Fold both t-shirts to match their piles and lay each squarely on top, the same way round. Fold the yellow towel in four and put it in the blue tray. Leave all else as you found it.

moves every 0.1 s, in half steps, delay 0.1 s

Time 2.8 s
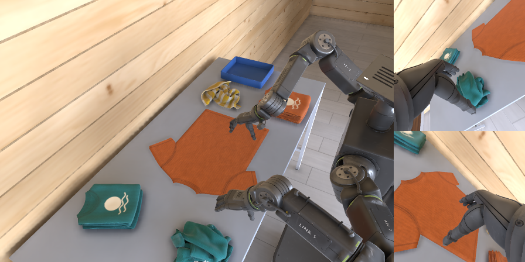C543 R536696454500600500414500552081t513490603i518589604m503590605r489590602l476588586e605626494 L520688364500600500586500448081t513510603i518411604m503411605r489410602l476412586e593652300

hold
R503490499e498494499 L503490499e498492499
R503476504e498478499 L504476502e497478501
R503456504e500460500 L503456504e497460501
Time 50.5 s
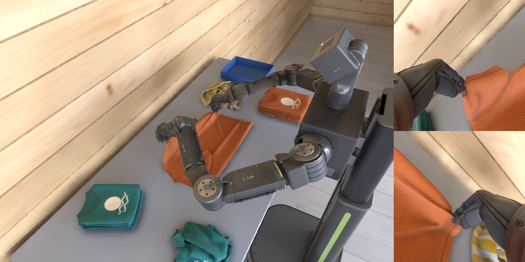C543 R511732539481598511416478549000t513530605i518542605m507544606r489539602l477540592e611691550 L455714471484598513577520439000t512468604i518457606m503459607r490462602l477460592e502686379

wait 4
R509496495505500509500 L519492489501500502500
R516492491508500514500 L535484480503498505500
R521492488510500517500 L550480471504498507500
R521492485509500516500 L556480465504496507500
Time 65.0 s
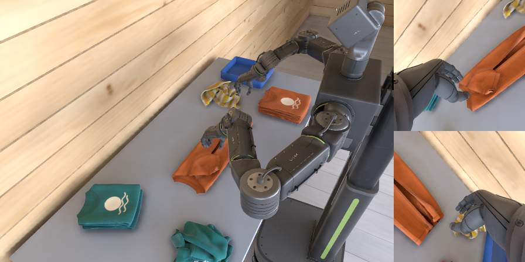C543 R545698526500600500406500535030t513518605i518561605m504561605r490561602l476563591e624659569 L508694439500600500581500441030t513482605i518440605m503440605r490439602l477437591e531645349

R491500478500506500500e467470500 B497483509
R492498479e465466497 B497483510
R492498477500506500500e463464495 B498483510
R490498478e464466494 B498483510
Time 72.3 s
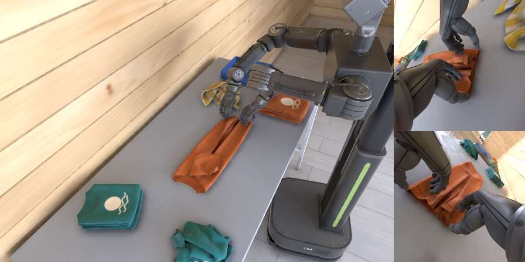C543 R531735532501600499459500409037t512515605i518564605m504564605r490565602l476566592e595659589 L553736521500600499597500525037t513485605i518436605m503436605r490435602l477434591e553645473

hold
hold
hold
hold
R501498498
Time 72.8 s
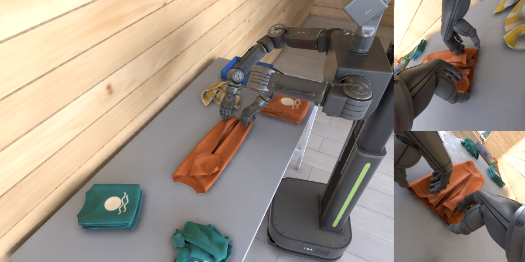C543 R531736532500600500459500409037t512515605i518564605m504564605r490565602l476566592e595659589 L553737521500600499597500525037t513485605i518436605m503436605r490435602l477434591e553646473

R501498496 L501500496
hold
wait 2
R501502498 L501502498e496512493
R501508498 L501506498e498514494
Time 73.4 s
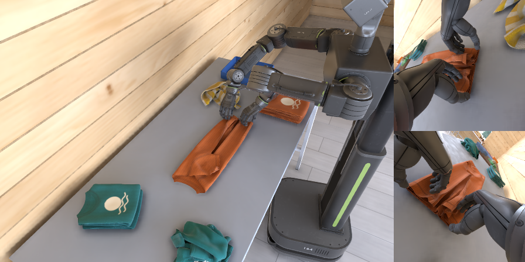C543 R531736532500600500459500409037t512515605i518564605m504564605r490565602l476566592e594659589 L553737520500600499597500525037t513485605i518436605m503436605r490435602l477434591e553646473

R501512498 L501510498e499516496
R501516498 L499512498e499514496
R501520498 L499516498
R499518498 L499516496
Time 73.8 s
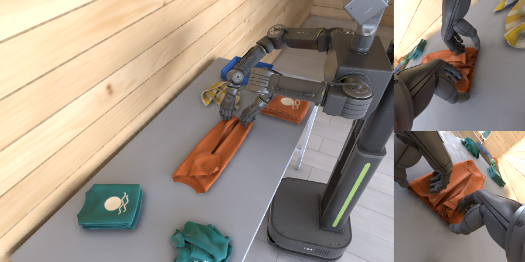C543 R531738532500600500459500409037t512515605i518564605m504564605r490565602l476566592e594659588 L553739520500600499597500525037t513485605i518436605m503436605r490435602l477434591e553648472

R499516498 L499514496
R501514498 L501512496
R502510499
Ri500500501
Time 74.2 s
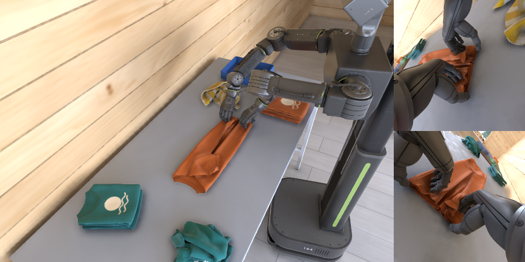C543 R531741532500600499459499409037t512515605i518564605m504564605r490565602l476566592e594662587 L553741520500600499597500525036t513485605i518437605m503436605r490435602l477434591e553650472

hold
hold
R501508496t500506500i500495500m500496501r500495500l501494500 L497508497t500494500i500504501m500504501r500505500l500506500
R498508494i500494500 L495508495
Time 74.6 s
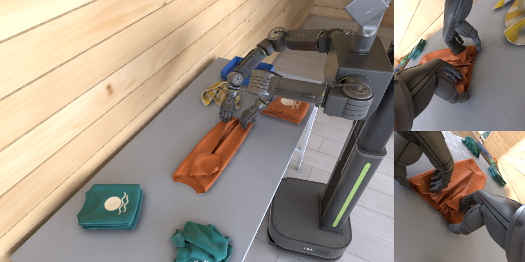C543 R531741532500600499459499409037t512515605i518564606m503564605r490565602l476566592e594662587 L553741520499600499597501525036t513485605i518437605m504436605r490435602l477434591e553650472

R498508492m500496501r500495500l500494500 L495508495t500494499i500504500m500504500r500505500l500506500e495512489
R498508494t500505500i500494500m500495500r500495500l500495500 L495508495501500498500t500495500i500506500m500505500r500505500l500505500
R498508494t500505500i500494500m500495500r500495500l500495500 L495508495t500496500i500505500m500504500r500505500l500505500
R498508494i500494500m500496500r500495500l500495500 L495508495m500504500r500505500l500505500
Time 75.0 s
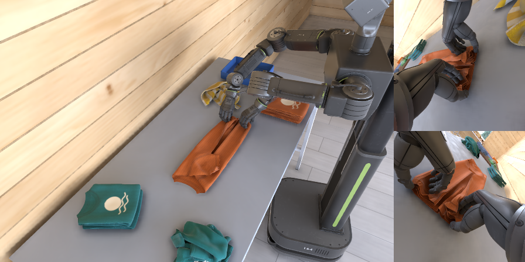C543 R530741531500600499459499409026t513521605i518559605m503559605r490559602l477559592e594662587 L552741520499600500597501525024t513478604i518442605m504441605r490441602l477441591e553651471

R500508494t500505500i500494500m500496501r500495500l500495500 L495508495t499496500i500505500m500504501r500506500l500504500
R501508496t500505500i500494500m500496501r500495500l500495500 L495508495t499495500i500505500m500504501r500506500l500505500
R501508496t500505500i500494500m500496501r500495500l500495500 L495508497m500504501r500506500l500504500
R498508494t500506500i500493500m500495500r500495500l500495500 L495508497t500495500i500504500m500504500r500506500l500504500
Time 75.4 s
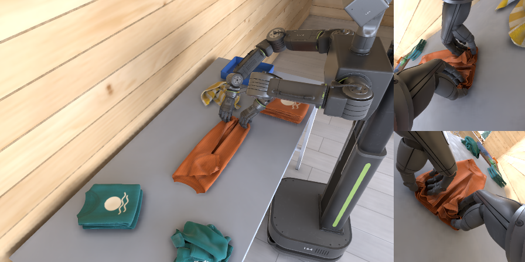C543 R530741529500600499458499409015t513526605i518553606m503553605r490552602l477553592e593662586 L550741519499600500597501525014t513474605i518448605m504447605r490448602l477447591e552651470

R498508494t500506500i500493500m500495500r500495500l500495500 L495508497t500495499i500504500m500504500r500506500l500504500e495510489
R498508494t500506499i500493499m500495500r500495500l500495500 L495508497t500494500i500504501m500504501r500506500l500504500e495510489
R501508496t500507499i500498499m500495500r500494500l500495500 Lt500494500i500504501m500504501r500506499l500504500e498514494
R501508496t500508499m500495500r500494500l500495500 Li500504500m500504500r500506499l500505500
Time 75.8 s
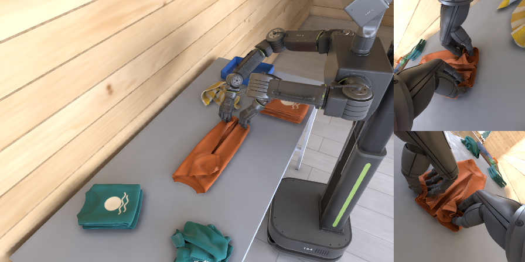C543 R529741528500600499458499409005t513530605i518547606m503548605r490546602l476547592e592663585 L549741519499600500597501525006t512470605i518453605m504452605r489455603l477452591e552651469

Rt500503499m500495500r500494500l500495500 Lt500492499i500506499m500505500r500505500l500505500
Rt500505499i500498500m500499500r500497499l501498500 Lt500496499i500504499m500505500l500505500
Rt501518494i499492498m500496498r500498499 Lt500493498i500502499m500501499
Rt503530487i499486495m501494497 Lt502480493i499508497m500504498
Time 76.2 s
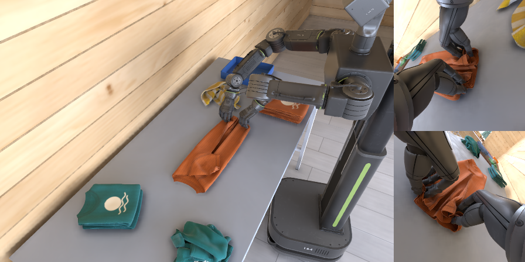C543 R529741528500600499458499409003t513530606i518546605m503545606r489540603l476541592e592662585 L549740519499600500597501525003t512471606i518456606m504455606r489461603l476458592e551652469

Rt504537480i498482491m501491495 Lt503468486i498514494m500506496
Rr500499500l500499500 Lt505461479i498519491m500509495
R501508498 Lt505463480
L501508498m501509496
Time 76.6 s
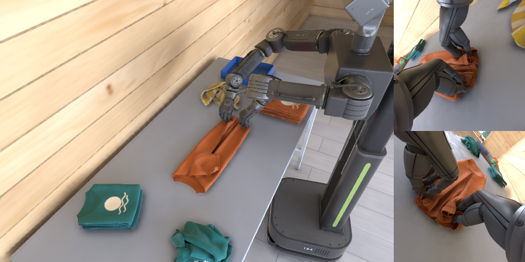C543 R529741528500600500458499409000t513533605i519545605m504545605r489539602l477541592e592662585 L549741519500600500597500525000t513468606i519457606m503455605r489461603l476460592e551652469

Ri497483492
hold
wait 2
R498500499 L501502496
R496490499 L501494496
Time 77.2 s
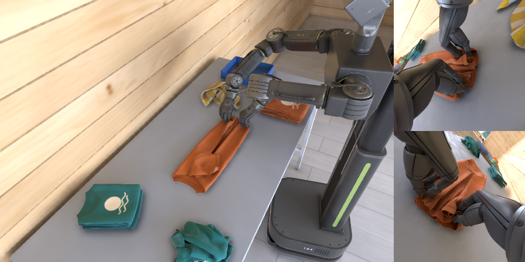C543 R529741528500600499458499409000t513533605i518545606m504545605r489539602l477541592e592662585 L549741519500600500597500525000t512467605i517457606m503455605r489461603l476460592e551652469

R494482500 L500486494e498484499
R491472498 L500476494e498474501
R491466498 L502470493e498466501
R489464499 L504466493e498466499
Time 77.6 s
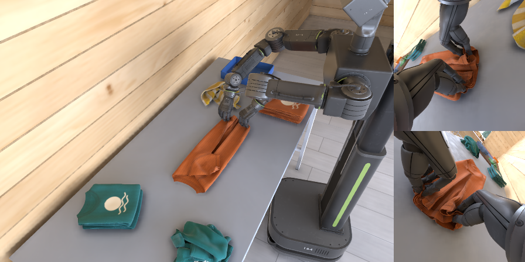C543 R528739528500600500459500409000t513533605i518545606m504545605r489539602l477541592e592661585 L549739519500600500597500525000t511466605i517456606m503454606r489461603l476460592e551650468

R485464500 L504466491e495470497
R484466500 L501466489e495472491
R480468502 L501468487e495472489
R477470500 L500470485e498470492
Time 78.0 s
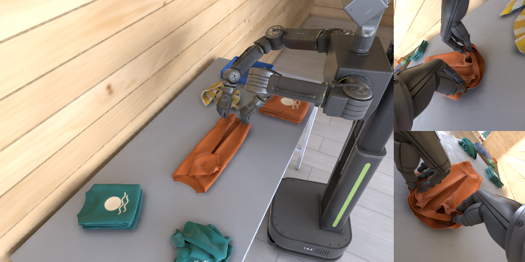C543 R526733528500600500459500409000t513533605i518545606m504545605r489539602l477541592e591658585 L549734518500600500597500525000t511466605i517456606m503454606r489462603l476460592e550644468

R477472500e489492489 L500472484
R476474503 L499472482
R476476503 L499474482
R480480502 L501480483
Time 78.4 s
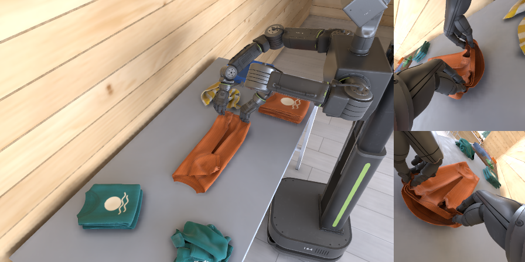C543 R522729529500600500459500409000t513533605i518545606m504545605r489539602l477541592e589657584 L549729516500600500597500525000t511466605i517456606m503454606r489462603l476460592e550639466

R485486500 L501486489
hold
hold
L501498498
